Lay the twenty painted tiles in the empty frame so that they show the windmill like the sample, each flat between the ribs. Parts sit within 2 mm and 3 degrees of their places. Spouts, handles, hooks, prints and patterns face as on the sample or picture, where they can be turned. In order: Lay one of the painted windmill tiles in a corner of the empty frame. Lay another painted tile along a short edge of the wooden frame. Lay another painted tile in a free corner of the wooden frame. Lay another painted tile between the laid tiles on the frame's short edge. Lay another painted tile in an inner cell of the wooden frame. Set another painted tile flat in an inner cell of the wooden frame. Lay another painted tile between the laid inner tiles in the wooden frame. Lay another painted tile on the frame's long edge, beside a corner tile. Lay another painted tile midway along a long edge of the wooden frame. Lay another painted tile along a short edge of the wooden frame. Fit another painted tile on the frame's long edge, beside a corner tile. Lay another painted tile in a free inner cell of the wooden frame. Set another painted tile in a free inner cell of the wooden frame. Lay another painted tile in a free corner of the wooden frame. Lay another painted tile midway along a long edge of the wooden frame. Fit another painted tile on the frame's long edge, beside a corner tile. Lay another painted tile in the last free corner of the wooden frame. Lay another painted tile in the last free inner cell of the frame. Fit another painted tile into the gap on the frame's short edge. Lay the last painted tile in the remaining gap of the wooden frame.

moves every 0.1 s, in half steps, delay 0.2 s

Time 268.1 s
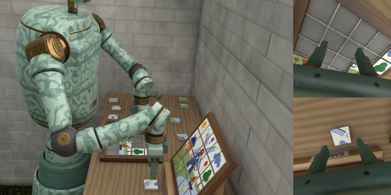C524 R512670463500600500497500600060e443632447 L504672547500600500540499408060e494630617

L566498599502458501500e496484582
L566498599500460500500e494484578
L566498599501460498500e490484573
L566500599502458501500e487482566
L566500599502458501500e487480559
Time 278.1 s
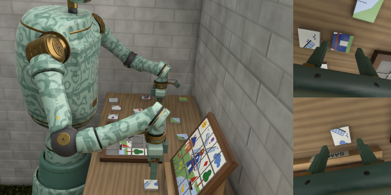C524 R512670463500600500497500600060e443632447 L523675595500600500497500400060e483627654

hold
hold
hold
L498498499
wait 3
L499508502
L499518502
L499524502
L500524500
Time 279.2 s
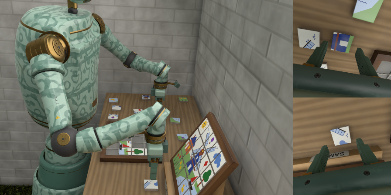C524 R512670463500600500497500600060e443632447 L523676595500600500497500400060e482628654

L500522500
L500518500
L500510500
L500504500
L500502500
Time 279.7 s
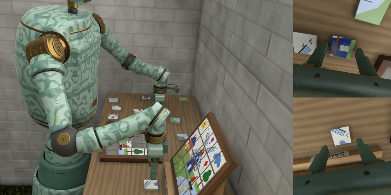C524 R512670463500600500497500600060e443632447 L523682595500600500497500400060e480630653

L499500502500500500484
hold
hold
hold
L500498500
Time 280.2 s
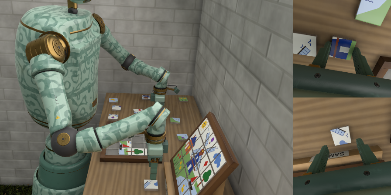C524 R512670463500600500497500600060e443632447 L523682595500600500497500400047e480630653

L500486500500500500495
L498472499
L494462494500504500500
L490458486500510500500
L481462468500522500500
L468470450502534501500
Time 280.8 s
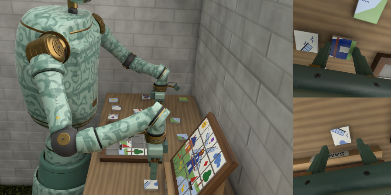C524 R512670463500600500497500600060e443632447 L523677594500600500495500400047e483627654

L457480431500548500500e520512456
L451486419500558500500e518518445
L445490413500562500500e519518436
L445492410500562500500e518516430
L445496410499562502500e514518425
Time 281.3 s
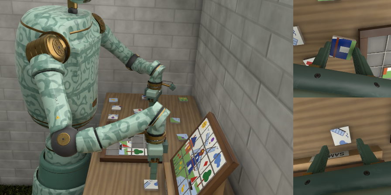C524 R512670463499600500497500600060e443632447 L514671580500600500462500407047e487629646

L445498410499564502500e509518422
L445500410498564499500
L445502410498562499500
L445506413498562499500e490518414
L448510415498560499500e480520415
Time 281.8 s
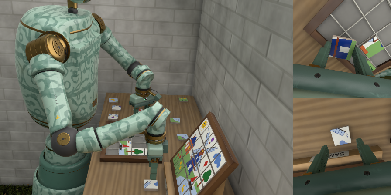C524 R512670463499600500497500600060e443632447 L500670556500600500418500443047e491633625

L453512426498552499500e475518426
L462512438500542500500e475514440
L475510459500528500500
L486506478498516499500
hold
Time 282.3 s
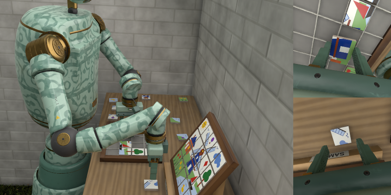C524 R512670463500600500497500600060e443632447 L488673535500600500401500490047e486637605

L498498499499502502500
hold
hold
R498512499
R497528498 L499500502
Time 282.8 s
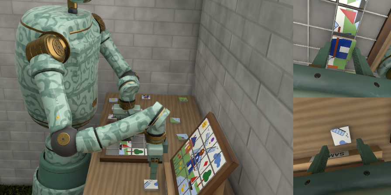C524 R512670463500600500497500600060e443632447 L486674533499600500400499498047e485638602

R497538498500502500500 L500506500501500498500
R498538499 L498512499
R498532499 L498514499
R500526500499500497500 L499514502
R499522502 L500512500
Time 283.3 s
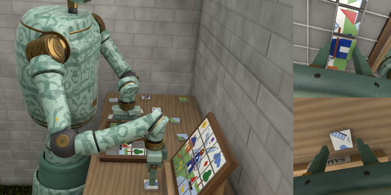C524 R511678462499600500497500600060e441636450 L486676532500600500400500498047e483639602

R500518500 L500510500
R500510500 L500508500
R500504500 L500508500
hold
R500500500500500500484 L498502499500500500513
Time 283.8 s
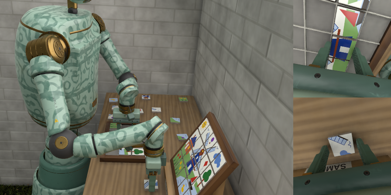C524 R511683462500600500497500600060e440637451 L486679532500600500400500498047e482640602

hold
hold
L499500502
R500498500500500500495
R497486501 L500494500
R497472501e503494495 L502486501500498500500
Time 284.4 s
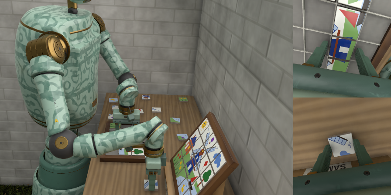C524 R511683462500600500497500600047e440637451 L486679532500600500400500498060e482640602

R497462505500504500500e504492493 L506480506500496500500
R491458513500510500500 L513478513500490500500
R480464530500522500500 L530478527500478500500e518490524
R471472548502536501500 L546480543500466500500e521490541
R467480564502550501500 L563484561500452500500e525486555
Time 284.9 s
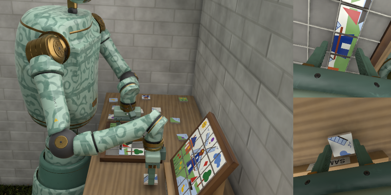C524 R510675464501600500503500600047e440635449 L488675534500600500400500492060e485638605

R468486577502558501500 L576486573500444500500e524484564
R471492584501564503500 L583490577500440500500e519484565
R477496585502566501500 L585494578500438500500e514484565
R488496586502568501500 L585498578500438500500e510482560
R496498589502568501500 L585500578502438501500e508484553
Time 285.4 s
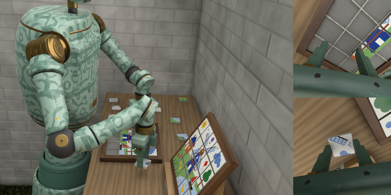C524 R503671480500600500544500590047e441634448 L504672549500600500412500453060e490635618

R507500587500568500500 L585502578502438501500e505484547
R515504585500568500500 L585504578501438498500e504486541
R524506583501566498500 L583506577501438498500e503486536
R530510580501562498500 L578510574500442500500e501488527
R533512570501556498500 L570512564500448500500
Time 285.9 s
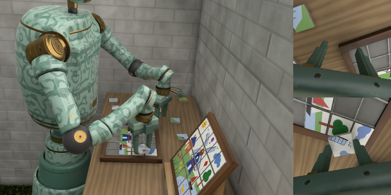C524 R503671503500600499588501548047e452634455 L527672570500600500452500412060e492631631

R530512556501546498500 L557514552501458498500
R522510536501530498500 L537510534501472498500
R514504519501516498500 L521506519501486498500
R504500508 L507502507501494498500
L502500501
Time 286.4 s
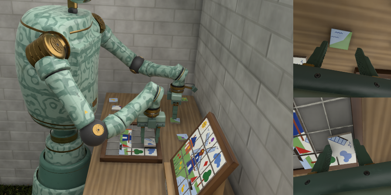C524 R511674520500600500600500504047e461636470 L543675586499600500493500400060e492628636

L500498500498500499500
hold
hold
R498504499502502501500 L498508499
R498510499 L498516499
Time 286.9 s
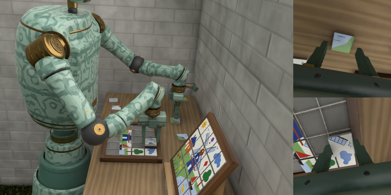C524 R512674520501600500600499503047e462636470 L544675586500600500495500400060e492628636

R499514502 L498522499
R499514502500502500500e493510510 L498524499
R500512500e493510510 L498522499
R500510500 L500516500
R500506500 L500510500
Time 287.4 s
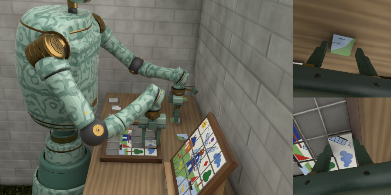C524 R511677520500600501600500501047e460637471 L544680586500600500495500400060e491629635

R500506500 L500506500
R500504500
R500502500500500500513 L498500499500500500484
hold
hold
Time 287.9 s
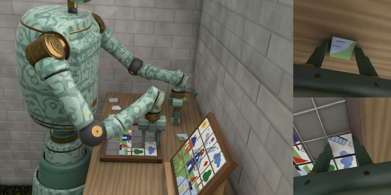C524 R512679520500600500600500501047e459638472 L544682586500600500495500400059e491630635

hold
L499496502500500500495
R500494500 L499486502
R500488500 L500472500
R502482501500504500500 L497462498500504500500
R506482502500512500500 L490460493500512500500
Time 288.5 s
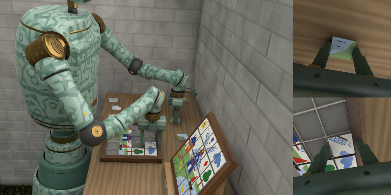C524 R512679520500600500600500501060e460638471 L544681586500600500495500400047e491630635

R517482504500528500500 L478468486502526501500
R523484508502542501500 L466476475502540501500
R533484508503558499500e521490519 L453482466500556500500e496508495
R538488508503568499500e521492523 L445486461500566500500e491512492
R542490506501574498500e522490522 L441490458500570500500
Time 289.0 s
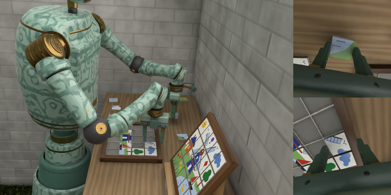C524 R516674521499600501597501478060e464635473 L539673582500600500472500404047e492628636

R543490504502576497500e520490521 L441492456500572500500
R542492502502576497500 L441494456500572500500
R540494498502576497500 L439496454499572502500
R537496496502576497500 L440496457500572500500
R538496494501576496500 L441498456500572500500e493514474
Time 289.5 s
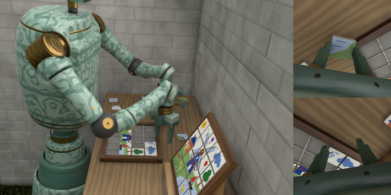C524 R527672523502600502562501421060e470632479 L524670571501600500420501440047e490631633

R536498490501576496500 L441498456500572500500e492516468
R534498489501576496500 L441498456500572500500e492516468
R533498486499574497500 L440498457500572500500e502504472
R533498483499574497500 L440500457500572500500e509496472
R532500481501576496500 L440500457499570502500e502500468
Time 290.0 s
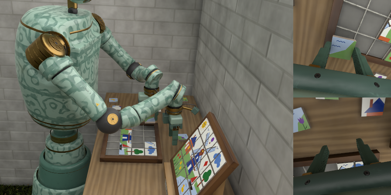C524 R536672520505600500497500400060e473630483 L508670559500600500400500502047e489634625

R530500477499576494500 L441500456499570502500e497508462
R528500476498576496500 L441500456500572500500e504500462
R528502473499576497500 L440502457500572500500e505498460
R527502470499576497500 L441504456500572500500e493506457
R527504467498576496500 L441506456498572499500e491506456
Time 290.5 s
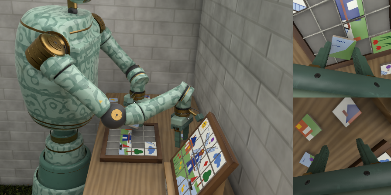C524 R544672515505600495434500425060e477627487 L493671548500600500422500563047e490634616

R524506463497574498500 L440506457498572499500e496500456
R523508465497572498500 L443508459499568502500
R519508467498562499500 L451508462499560502500
R514508471498552499500 L458508469498550499500
R508506481498534499500 L472506481498532499500
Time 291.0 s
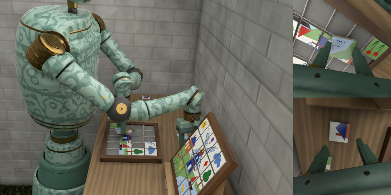C524 R551675506501599490402499483060e482621490 L478673536499600500476499597047e487636604

R505502489498520499500 L485504490500518500500
L493500496
L498500499500502500500
hold
hold
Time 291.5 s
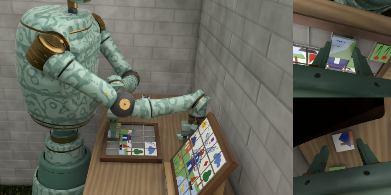C524 R553676502499599489400499505060e483619490 L472674532500600500497500600047e485637601

hold
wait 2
Re504490479
R499500502e509480468
Re511474466
Re510472471
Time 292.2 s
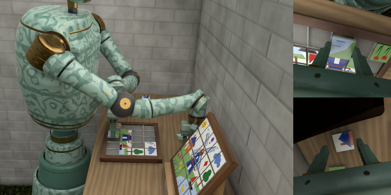C524 R553676502499599489400500505060e484617487 L473674532500600500497500600047e485637601

Re511470473
R497500501e511468476
Re512466479
R497500501502500501500e511466483
Re513464487
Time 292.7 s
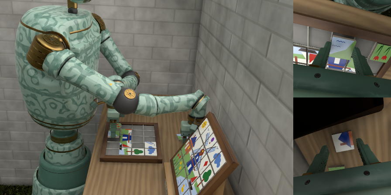C524 R553676502500599488400500505060e486611481 L473674532500600500497500600047e485637601

Re514464490
R498498499e512464493
Re509470497
hold
hold
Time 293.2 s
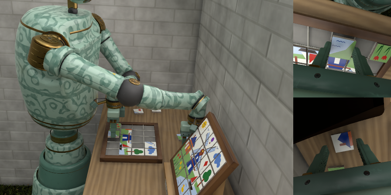C524 R553676502500599489400500505060e490600478 L473674532500600500497500600047e485637601

hold
L500504500
L501510498e488510499
L500514500e486512500
L498514499e486510500
L498512499
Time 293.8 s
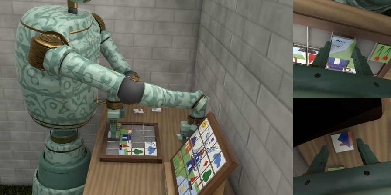C524 R553676502500599489400500505060e490600478 L473675532500600500497500600047e484638601

L497510501
L497508501
L500508500
hold
L497502501500500500513
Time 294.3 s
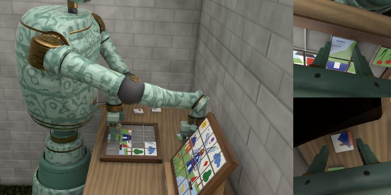C524 R553676502500599489400500505060e490600478 L473679532500600500497500600047e482640602

L497500501
hold
hold
L500498500
L500494500
L502486501
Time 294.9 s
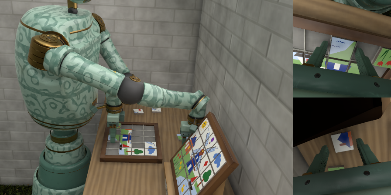C524 R553676502500599489400500505060e490600478 L473679532500600500497500600060e481640602

L506482506500498500500
L514480514500494500500
L533482529500486500500
L552484544500478500500e523488544
L572486562502470501500e523488563
